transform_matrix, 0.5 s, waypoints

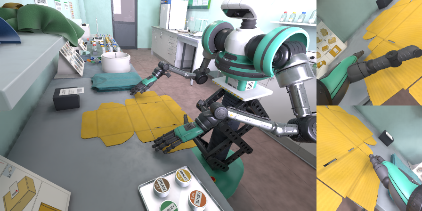R 477 -241 774, 9 1 -100, 98 16 9, 27, tips 55 104 74, 27 143 97, 4 149 107, -18 145 97, -39 120 89. L 473 247 775, 10 -1 -100, -98 15 -10, 96, tips 122 -1 32, 27 -143 98, 4 -153 102, -17 -145 98, -39 -121 87. Base. Camera 733 662 1244, -31 -81 -50, -95 32 7
right matrix: -0.156 0.984 0.085 0.477 0.988 0.156 0.011 -0.241 -0.002 0.086 -0.996 0.774; gripper: 0.027; thumb: 0.055 0.104 0.074; index: 0.027 0.143 0.097; middle: 0.004 0.149 0.107; ring: -0.018 0.145 0.097; little: -0.039 0.120 0.089
left matrix: -0.149 -0.984 0.096 0.473 -0.989 0.149 -0.007 0.247 -0.008 -0.096 -0.995 0.775; gripper: 0.096; thumb: 0.122 -0.001 0.032; index: 0.027 -0.143 0.098; middle: 0.004 -0.153 0.102; ring: -0.017 -0.145 0.098; little: -0.039 -0.121 0.087
base: 0.000 0.000 0.000

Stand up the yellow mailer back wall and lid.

right matrix: -0.211 0.948 0.238 0.426 0.977 0.205 0.052 -0.096 0.000 0.244 -0.970 0.766; gripper: 0.028; thumb: 0.055 0.105 0.074; middle: 0.004 0.152 0.103; ring: -0.018 0.145 0.098; little: -0.040 0.123 0.085
left matrix: -0.516 -0.847 0.131 0.521 -0.854 0.521 0.002 0.289 -0.070 -0.111 -0.991 0.780; gripper: 0.095; index: 0.028 -0.143 0.098; ring: -0.017 -0.145 0.097; little: -0.039 -0.121 0.088
